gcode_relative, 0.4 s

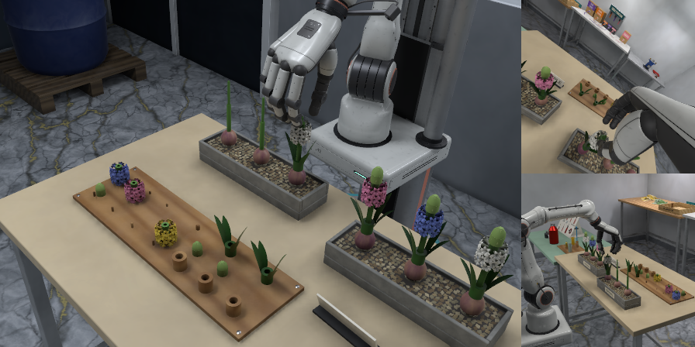R 494 162 234, 0 0 -100, 100 6 0, 38, tips 21 37 177, 30 96 178, 5 96 178, -18 96 173, -39 99 155. Base. Camera 1207 818 764, -55 -60 -58, -75 66 3

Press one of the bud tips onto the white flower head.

G91 G1 X61.3 Y29.1 Z0.6 A-0.2 B-0.1 C-11.6 S28.6
M100 (thumb) 0.2 4.6 -0.3
M100 (index) 0.0 -5.9 0.1
M100 (middle) 0.0 -7.1 0.2
M100 (ring) 0.0 -3.9 0.0
M100 (little) -0.2 -4.1 0.0
